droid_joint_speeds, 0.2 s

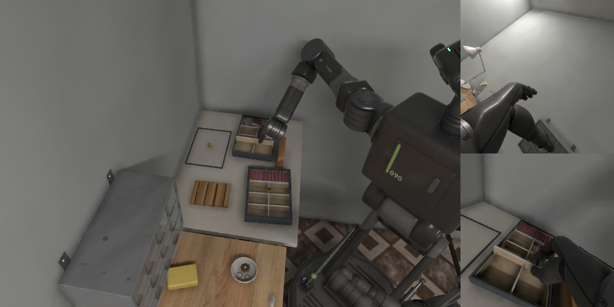R joints 87 117 -131 125 36 -92 170, 58 -594 65, 9 -24 -97, -77 -63 9, 0, tips 15 40 124, 23 54 125, 7 54 125, -10 43 56, -22 42 51. L joints 30 18 -10 121 38 -33 76, 510 96 480, 37 -92 15, -84 -40 -36, 96, tips 15 12 123, 21 -106 124, 4 -106 125, -13 -107 122, -28 -104 102. Torso joints 349. Camera 807 170 1075, -42 -55 -72, -79 61 0

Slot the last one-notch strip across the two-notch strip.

[0.01, -0.07, -0.12, -0.01, -0.08, 0.06, 0.11, 1.00, 0.000, 0.000, 0.000, 0.000, 0.000, 0.000, 0.000, 0.000, 0.000, 0.000, 0.000, 0.000, 0.000, 0.000, 0.000, 0.00, 0.00, 0.00, 0.00, 0.00, 0.00, 0.00, 0.00, 0.000, 0.000, 0.000, 0.000, 0.000, 0.000, 0.000, 0.000, 0.000, 0.000, 0.000, 0.000, 0.000, 0.000, 0.000, 0.000]
